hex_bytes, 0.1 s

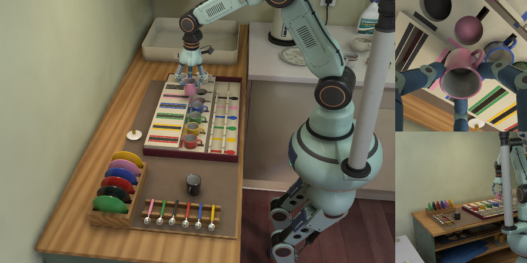R -32 798 1296, -5 100 1, 2 1 -100, 44, tips 0 -30 146, 26 16 146, -26 15 146. Base. Camera 940, 0 63 78, 100 0 0

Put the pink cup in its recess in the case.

8937E3819802801837CAE800800800800800800800800800800800800
